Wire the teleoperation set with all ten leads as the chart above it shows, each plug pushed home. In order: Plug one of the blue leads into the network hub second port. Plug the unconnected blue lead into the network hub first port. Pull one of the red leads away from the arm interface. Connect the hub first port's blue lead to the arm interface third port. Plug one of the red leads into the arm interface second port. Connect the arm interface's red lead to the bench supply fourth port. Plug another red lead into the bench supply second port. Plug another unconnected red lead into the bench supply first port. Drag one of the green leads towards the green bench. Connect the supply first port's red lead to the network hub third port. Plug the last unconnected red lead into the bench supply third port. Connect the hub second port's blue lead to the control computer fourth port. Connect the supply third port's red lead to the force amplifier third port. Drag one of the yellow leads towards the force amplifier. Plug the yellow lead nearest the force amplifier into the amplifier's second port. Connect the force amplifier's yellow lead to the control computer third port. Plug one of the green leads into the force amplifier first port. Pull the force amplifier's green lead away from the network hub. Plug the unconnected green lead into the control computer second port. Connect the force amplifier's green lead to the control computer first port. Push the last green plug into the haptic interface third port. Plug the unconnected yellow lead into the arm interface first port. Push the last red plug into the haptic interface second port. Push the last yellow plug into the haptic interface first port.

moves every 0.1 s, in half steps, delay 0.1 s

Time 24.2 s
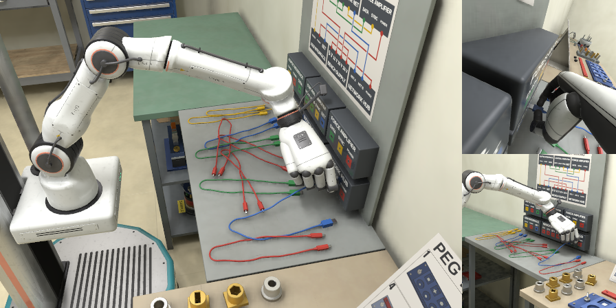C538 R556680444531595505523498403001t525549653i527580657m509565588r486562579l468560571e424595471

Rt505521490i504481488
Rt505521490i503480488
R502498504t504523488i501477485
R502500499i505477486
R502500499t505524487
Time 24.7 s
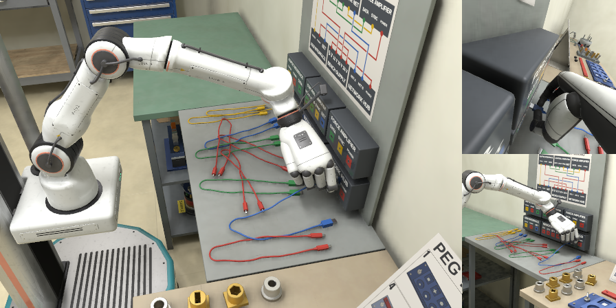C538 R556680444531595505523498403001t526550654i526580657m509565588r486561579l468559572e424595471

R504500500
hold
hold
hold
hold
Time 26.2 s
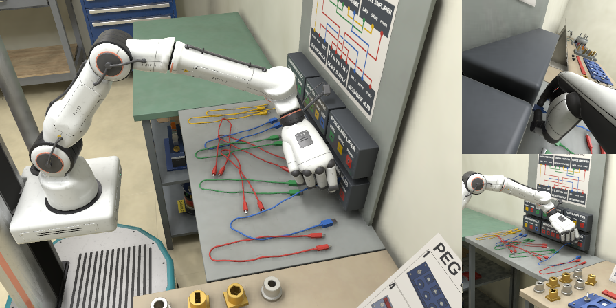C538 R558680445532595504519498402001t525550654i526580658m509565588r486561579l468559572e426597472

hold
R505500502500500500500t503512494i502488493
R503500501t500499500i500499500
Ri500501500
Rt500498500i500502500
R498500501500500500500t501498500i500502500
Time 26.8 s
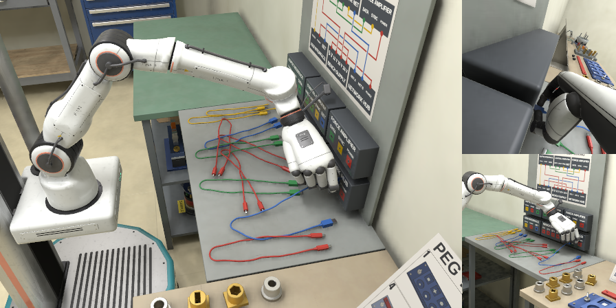C538 R558680445532595504519498402003t524548654i525582658m509565588r486561579l468559572e426597472

R493498499501500497500
R483498496502500495500i499501500
R472500497504498494500t500501500
R472500497506498493500t500502500
R477498497506500493500
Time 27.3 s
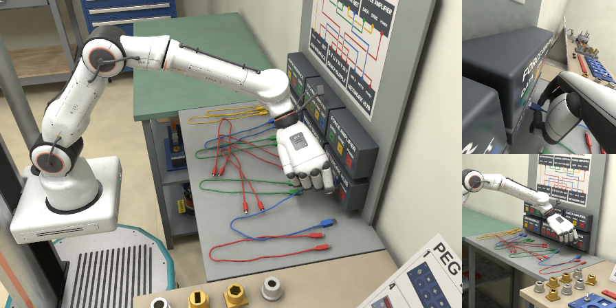C538 R555680445536593506519499402005t525547653i525584658m509565588r486561579l468559572e423594471

R486500497m500500501r500500501l500500501
R493498499t499500501i500502499m500499507r500499502l500499502
R498498501500500500500m500497510r500497509l501497507
R498498501i500501499m500497511r500498506l502496507
Rm500498506r500496506l502498507
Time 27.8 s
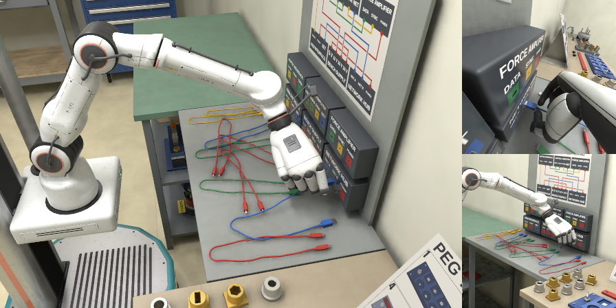C538 R553680444538592508519501402004t525548654i525586657m509562597r486559585l469557577e419592471

Rt500503501i500497500m500500507r500499507l501499506
Rt500505500i501495500
Ri501495500
Rt500504500i501494500
Rt500503500i500495500r500500501
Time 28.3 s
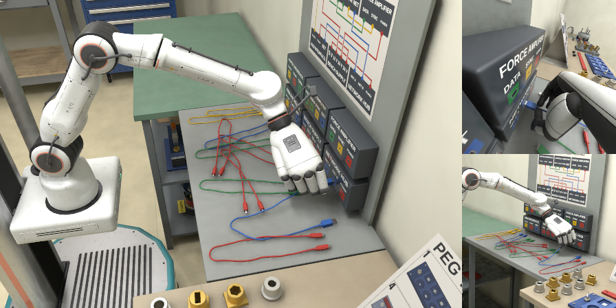C538 R553681444538592508519501402000t525553655i526581657m509561605r486557593l470555584e419592471

Rt500498500i500499500
Rt501506496i502492495m500500498r500500498l501501499
Rt502514491i503485490m500500496r500500496l501501496
Rt503521489i504480487m500500495r500500496
Rt503519490i504482489m500500495r500500496l501501496
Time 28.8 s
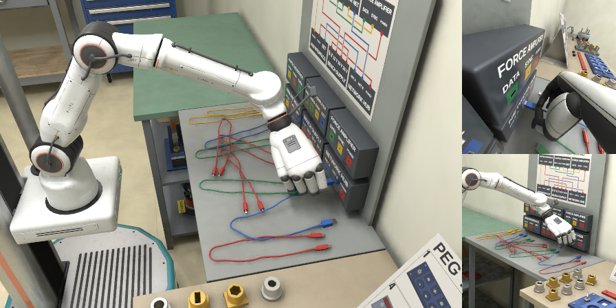C538 R552681444538592508519501402000t525556653i526576655m509561602r486557591l470556582e419592471

Rt502517492i503484491m500500495r500500496l501501497
Rt503519490i504481489m500500496r500501496l501501497
Ri504480488m500500496r500501496l500501497
Rt503520489m500500496r500501496l500501497
Ri504479487m500500496r500501496l500501497
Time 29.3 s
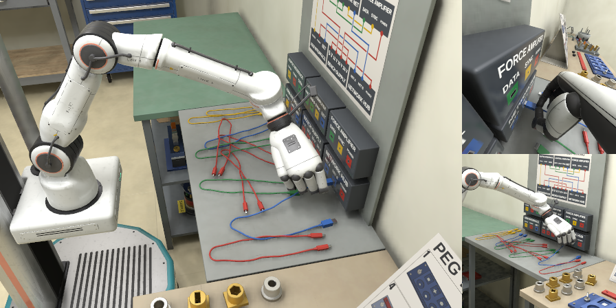C538 R552681444538592508519501402000t524557654i527576656m509562595r486558585l470558576e419592471

Rm500501496r499501496l500501497
hold
Rm500502498r499502498l500501498
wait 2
R505498502
R510498502
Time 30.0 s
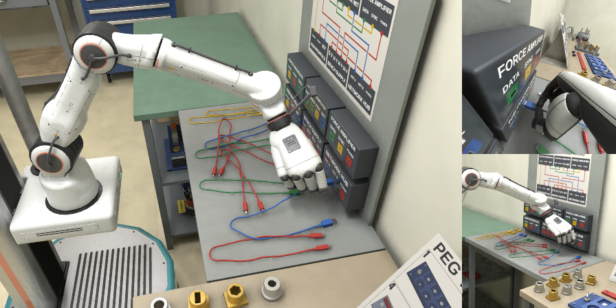C538 R552681444538592508519501402000t524557654i527576657m509564590r485560580l469560572e419592471

R512498503
R515496504
R519496505
R522496506
hold
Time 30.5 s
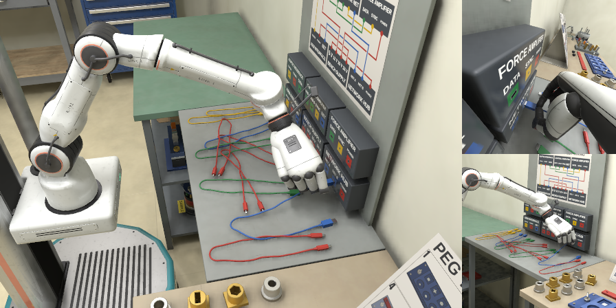C538 R553681444538592508518501402000t524557654i526576657m509564590r485560580l469560572e420592471

hold
hold
R520494507
hold
R520492507
R513496505
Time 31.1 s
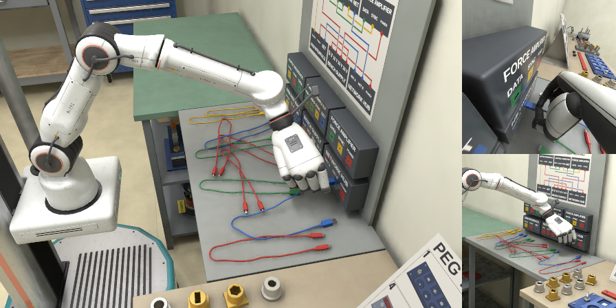C538 R554680444538592508519501402000t524557654i526576657m509564590r485560580l469560572e420593471

hold
hold
R515500504
R515502504
R516504506
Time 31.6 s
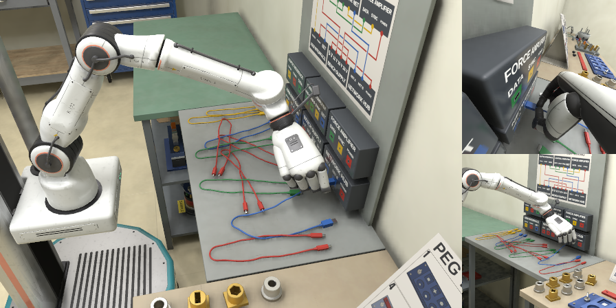C538 R554680444538592508518501402000t524557654i526576657m509564590r485560580l469560572e420593471

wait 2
Rm500500499r500501499
Rt503514492i503486491m500500503r500500502l501499502
Rt501501498i500499497m500496506r500499505l501498505
R513502505t501492501i499509500m499498513r500499509l502496509
R513502505500498500500t501490502i499510501m499499511r500498506l501497509
R512500503t500488503i498511503r500499503
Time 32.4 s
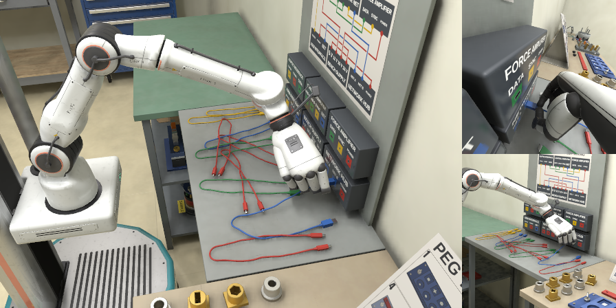C538 R554681444538592508519501402000t524556652i526578654m509560596r486559585l470557577e420593471

Rt500494501i498510504m500500503r500500503
Rt500499500i498510504m500501503r500500503l500500502
Ri498509505r500500503
R500502500t500502500i500499501r500500502
R495496498i501496499r500499502
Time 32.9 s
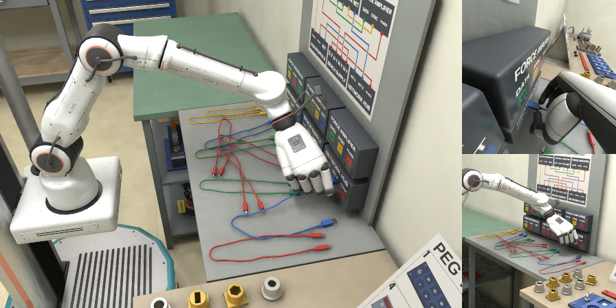C538 R556681445538592508519501402009t524546655i524591658m509562605r486558591l469555584e422593471

R493494499i501495498
R493496499
R491496499r500500501
R486492497
R483482496
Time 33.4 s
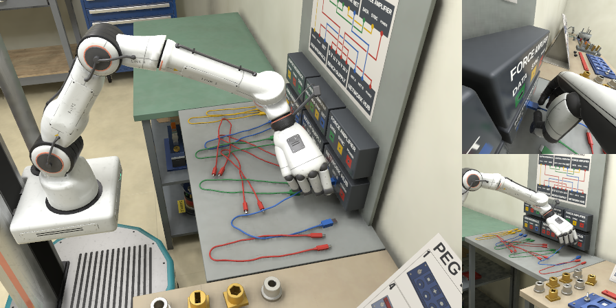C538 R555681445538592508519501402006t524547655i525587657m509562605r486557593l469555585e420593471

R481476495
R476476495
R474478496
R484484498
hold
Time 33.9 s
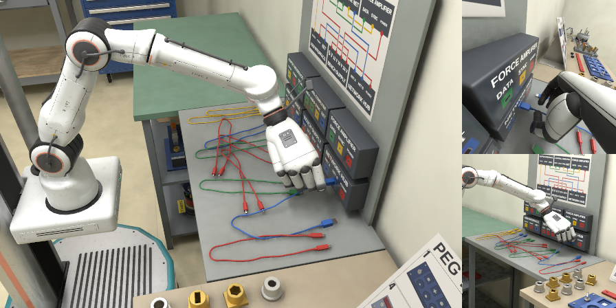C538 R549675444539592508520501402005t524547655i525587657m509562605r486557594l470555585e414589470

hold
hold
R470486506500498500500
R446476521500496500500
R453480553502490499500
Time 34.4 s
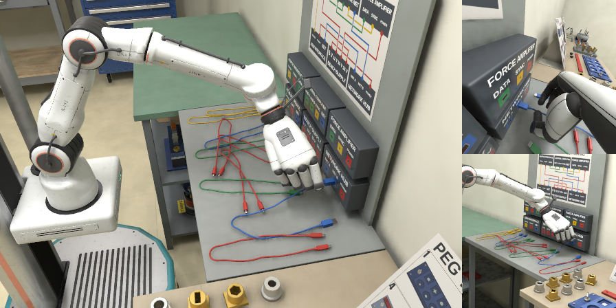C538 R547675444538592509520501402005t524547655i525587657m509562605r486557594l470555585e412588471

R473496584503484501500
R482502599502482504500
R480498606503480503500
R480498606503480503500
R480498606503482501500
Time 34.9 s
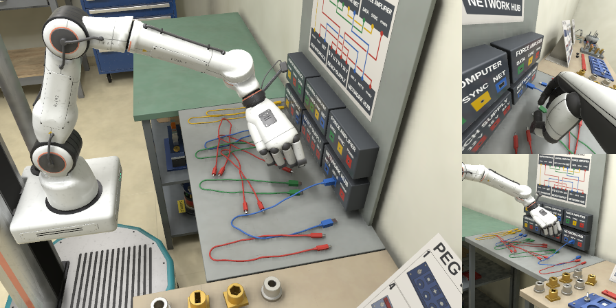C538 R538672466536592515533502406005t524547655i525587657m509562605r486557594l470555585e401583475

R481500608503480501500
R480500606505480502500
R480500605505480502500
R480498605505480502500
R480498606505480502500
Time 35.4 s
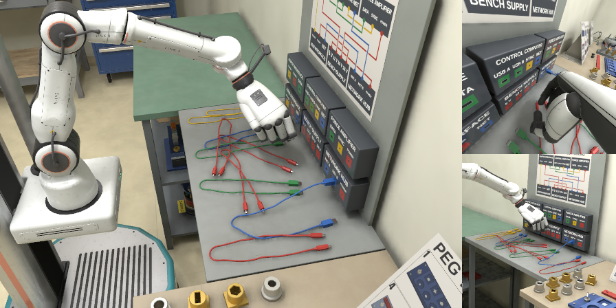C538 R532672496532592522549504413005t524547655i525587657m509562605r486557594l470555585e397582479

R482500604504480500500
R482502599503480501500
R482508590503480503500
R489534561
R494558531
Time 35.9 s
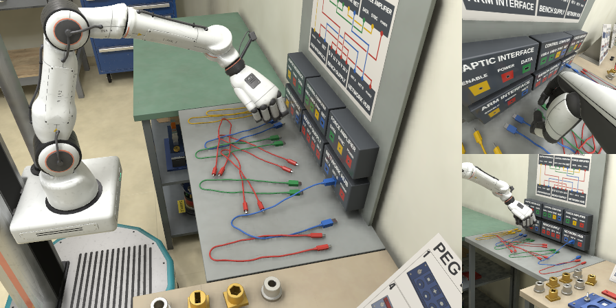C538 R527673524526592529564506423005t524547655i525587657m509562605r486557594l470555585e397583484

R497546512504498498500
R498514501
hold
hold
hold
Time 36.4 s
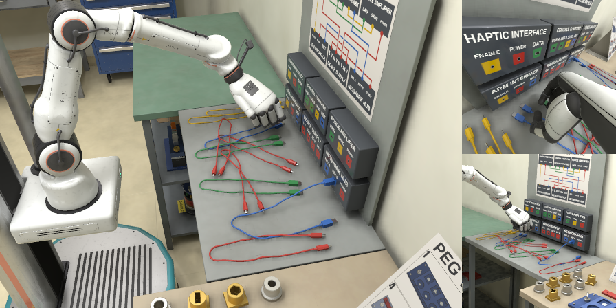C538 R526682529526591531565507424005t524547655i525587657m509562605r486557594l470555585e399584486

hold
hold
hold
R498498496
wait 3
R512518508498508501500t500499500
R524536516499514503500
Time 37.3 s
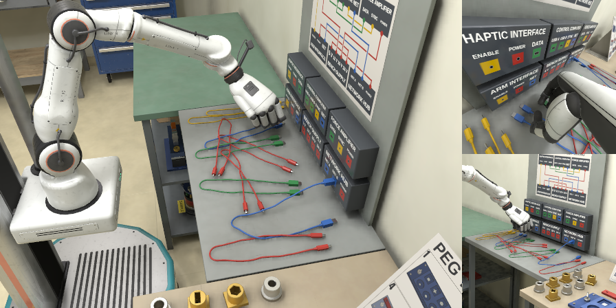C538 R526682528526591531565507424005t524547655i525587657m509562605r486557594l470555585e399584486

R519544514
R506538504
R499526498
R499516498
R503506501
